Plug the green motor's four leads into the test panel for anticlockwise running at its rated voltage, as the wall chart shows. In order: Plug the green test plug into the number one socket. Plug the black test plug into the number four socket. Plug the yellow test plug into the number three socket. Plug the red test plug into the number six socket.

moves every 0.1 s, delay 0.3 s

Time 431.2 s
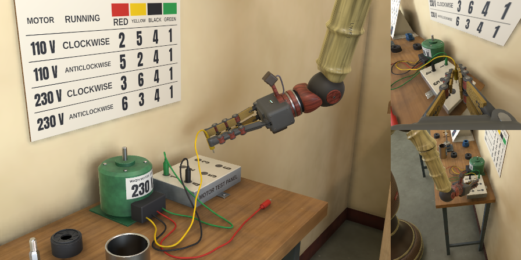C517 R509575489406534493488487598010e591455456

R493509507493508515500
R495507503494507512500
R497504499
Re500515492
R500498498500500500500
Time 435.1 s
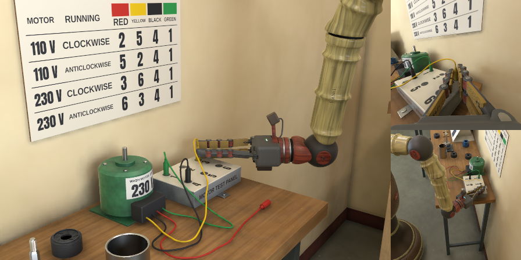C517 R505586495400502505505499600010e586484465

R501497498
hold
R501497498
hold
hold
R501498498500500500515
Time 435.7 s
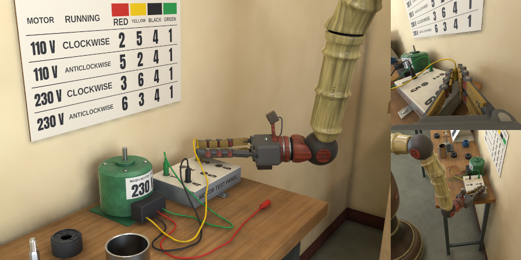C517 R505586495400504505505499600010e586482464

R502499498
R505495497501499499500
R509491496502497496500
R513487494504495491500
R515486493506493486500
R516487490507492484500
R516488488508491483500
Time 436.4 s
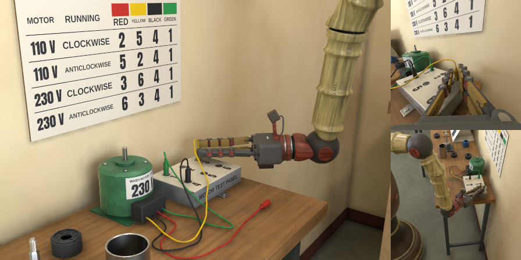C517 R508584494401510502502496600025e589477464

R515489485508491483500
R515489483508491483500
R515491480507491483500
R515492479507491483500
R515493478508491483500
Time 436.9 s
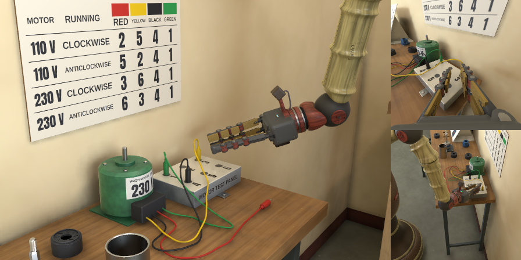C517 R516579488408538492486485598026e594455457

R515495476508490483500
R514496475507491484500
R513498475507491484500
R513499475508491483500
R512500475508491483500
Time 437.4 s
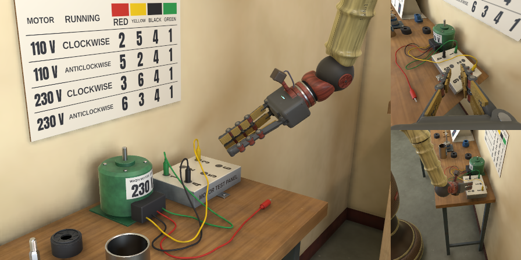C517 R523576477424564487466479592026e594438445

R511502475508491483500
R511504476507491483500
R510505477507491483500
R510506478507491483500
R509509478508491483500
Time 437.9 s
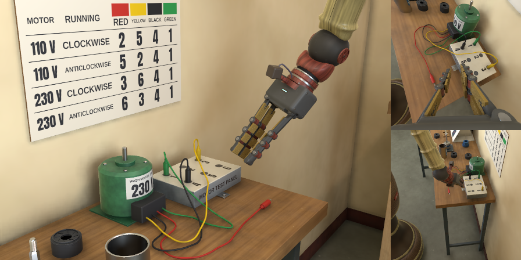C517 R529577466445582487449479583026e590427432

R508511480508491483500
R506513482508492483500
R505514485507492484500
R504516487507492484500
R504517490507491484500
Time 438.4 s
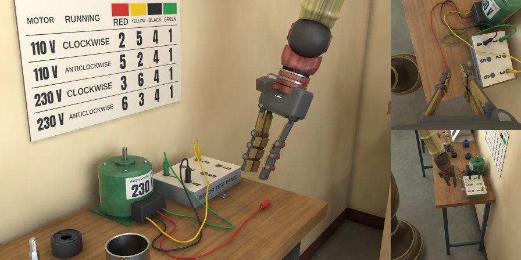C517 R533583455476597494431487571026e582423422

R503516494507492486500
R502513497506494489500
R501507499504497494500
hold
R502498500
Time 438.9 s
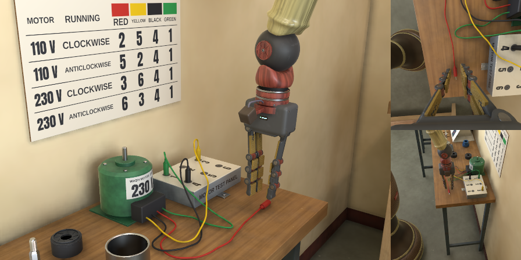C517 R534591451499600503421497561026e569428417

hold
hold
hold
hold
R502499500
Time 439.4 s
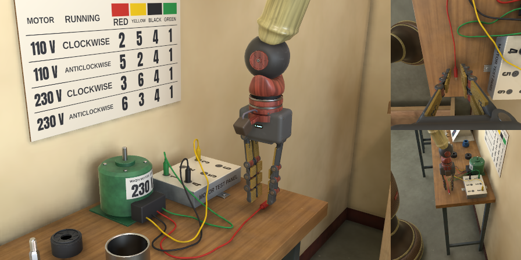C517 R534592451502600505420499560026e568429417

hold
hold
R502498500
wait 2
R502503501500500499500
R502507501
R502509501
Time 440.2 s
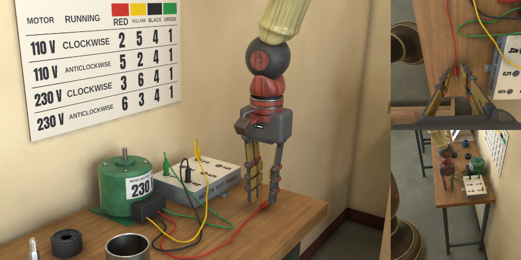C517 R534592451502600505420499560026e568429417

R501506500
R502504500
R501502500
hold
hold
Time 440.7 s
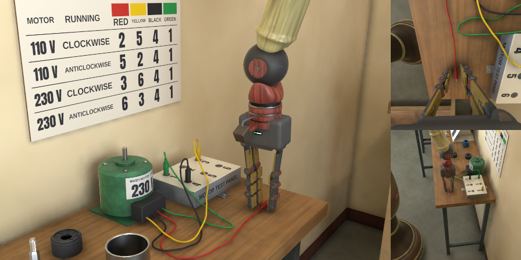C517 R534596451503600505420500560026e566432419

hold
R501498500500500500474
hold
hold
R502499499
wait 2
R501498500
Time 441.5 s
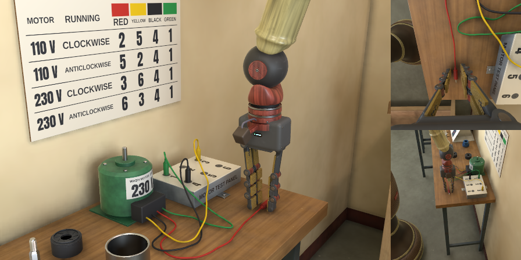C517 R534597451503600505420500560020e566433419

hold
hold
hold
hold
hold
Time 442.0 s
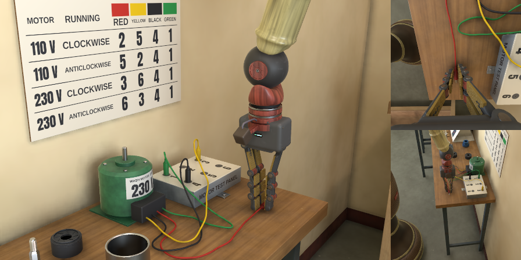C517 R534597451503600505420500560011e566433419

R501495500499501502500
R501489501498503505500
R501482503496505509500
R501478505494507513500
R500476507492508516500
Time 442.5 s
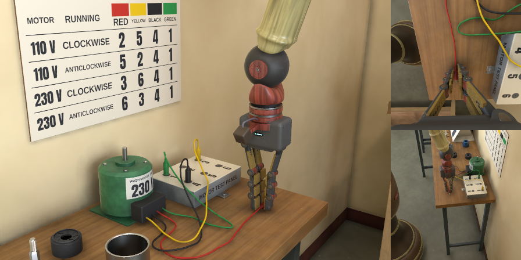C517 R534595452501600504421498561011e568431419

R499477510492508517500
R497478513492508517500
R495480514492509517500
R494482516492509518500
R493483518492509518500
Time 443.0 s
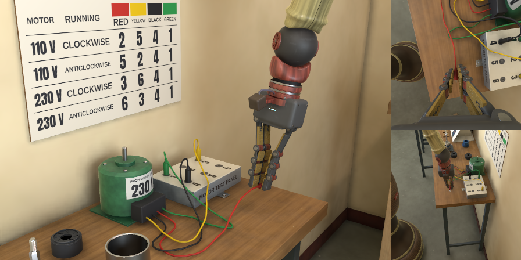C517 R533583456473596493433486573011e581424423

R494485518491509518500
R493486519491509518500
R493489520492509518500
R492490520492509518500
R492492520492509518500
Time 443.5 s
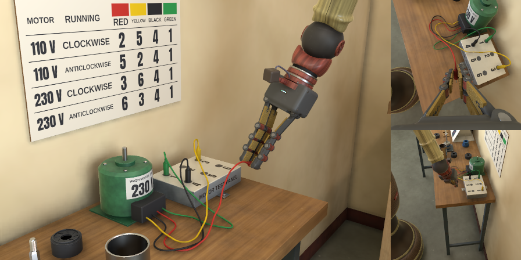C517 R530577464446583486448481583011e591426432

R492494520492510518500
R491495519492510518500
R491497518492509518500
R491499516492509518500
R491501516492509518500
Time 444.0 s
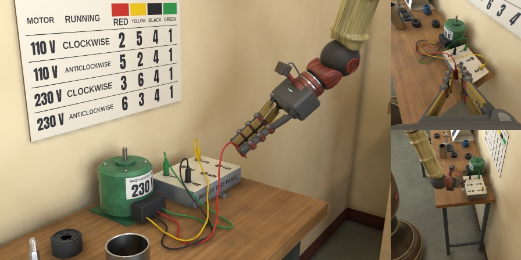C517 R525573475422561487469480593011e597436444

R492503514492510518500
R492505511492509518500
R492506510492510518500
R492507507492509517500
R493508505492509516500
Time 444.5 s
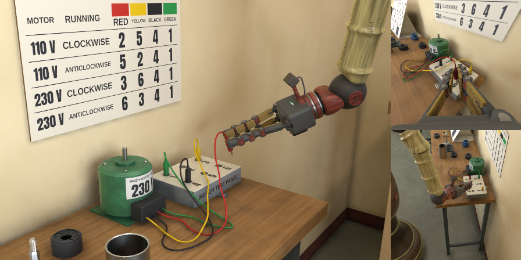C517 R520575484405530494491488599011e598453456

R494507502493508514500
R497506499495506511500
R499502498498503506500
Re494509506
hold
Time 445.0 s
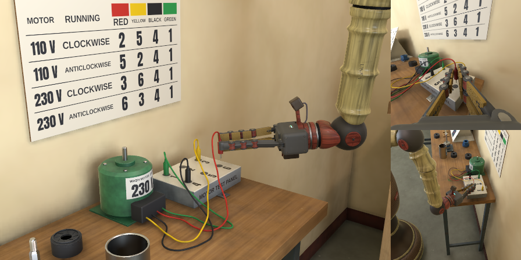C517 R518579486400506505505499600011e594471463

hold
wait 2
R499499498
hold
R499498498
hold
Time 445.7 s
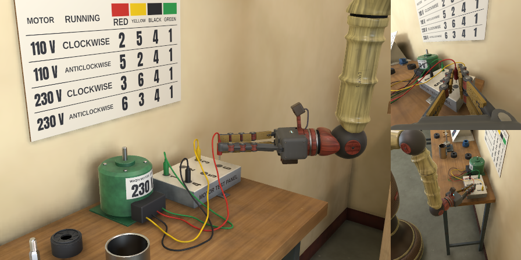C517 R517579486400505505505499600011e593473463

hold
hold
R501499499500500501500
R501501498
R502504498500500501500
R501505498
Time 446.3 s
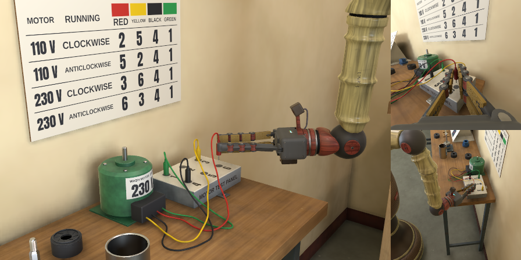C517 R517579486400505505505499600011e593473463

R501504499
R500503499
R500503499
R500504499
R501504499
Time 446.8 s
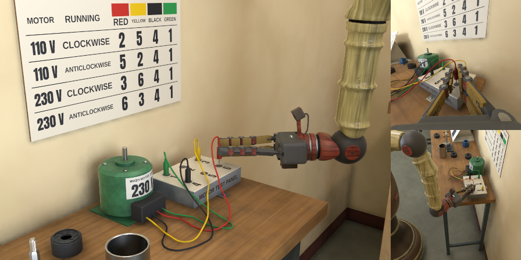C517 R517582486400504505505499600011e593476464

R501505499
R501506498
R501506498
R501505498
R501507498499500499500
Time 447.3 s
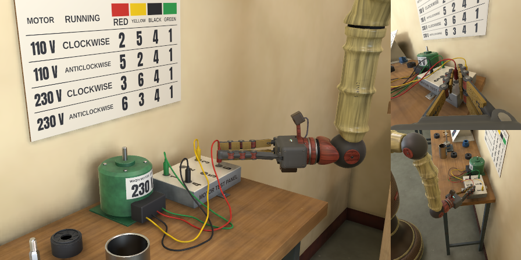C517 R517585486400504505505499600011e593479465

R501509497
R501509497
R501509497
R501511497
R501514496
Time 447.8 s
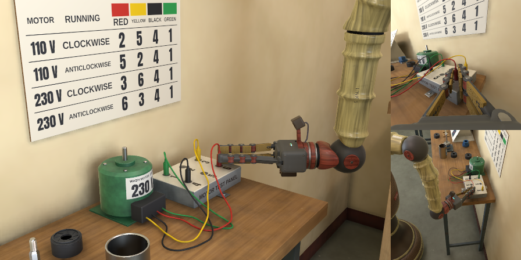C517 R517586486400502505505499600011e593482465

R500499499500500498500
hold
hold
hold
hold
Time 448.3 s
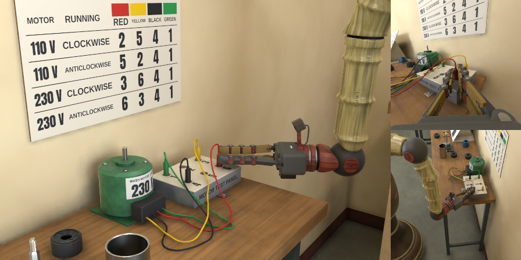C517 R517586486400502505505499600011e593481465

hold
R501498498499500499500
R501497498
R501496498500500499500
hold
hold
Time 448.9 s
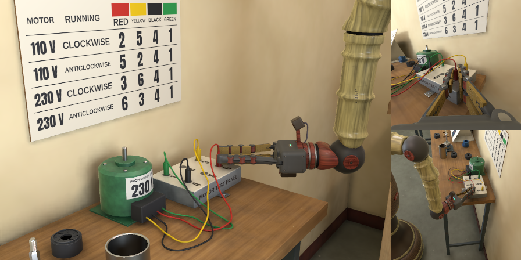C517 R517586486400503505505500600011e593481465

R502498498500500500515
R503498498
R510493497500500499500
R519487497499499497500
R527477499499499493500
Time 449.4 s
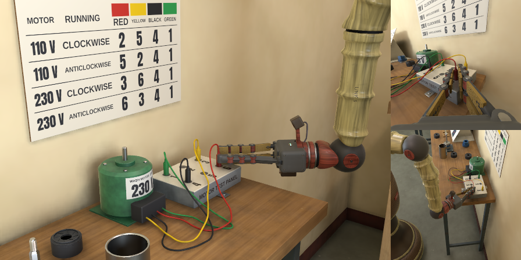C517 R517586486400504506506499600012e593480465

R531472499499500489500
R531465498500500486500
R528462497499499485500
R523459498499499485500
R518460498499499486500
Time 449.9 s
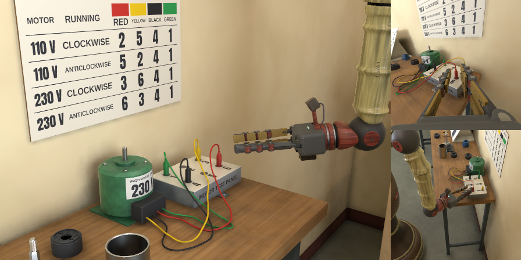C517 R532574485402520506506500600026e604461461

R511465498500499488500
R505472499500499490500
R501483500500500494500
hold
hold
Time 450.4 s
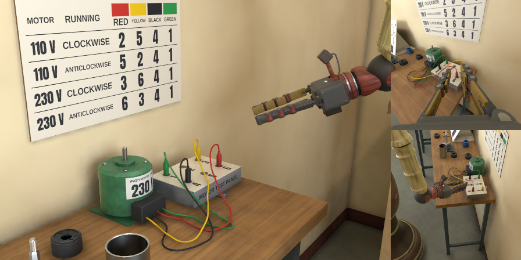C517 R539558484408539505505500600026e611433446

hold
hold
hold
R500498498
hold
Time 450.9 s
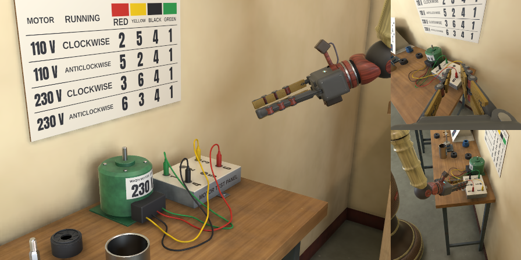C517 R539557485409541505506500600026e611431444

hold
hold
hold
hold
hold
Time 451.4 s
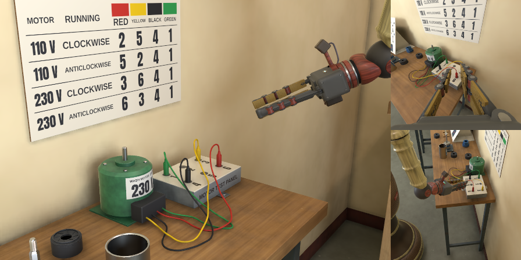C517 R539557484409541505506500600026e611431444

hold
hold
hold
hold
hold
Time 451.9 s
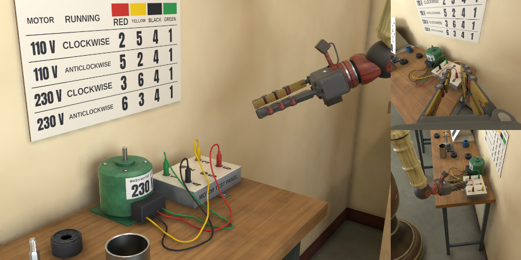C517 R539557484409541505506500600026e611431444

done
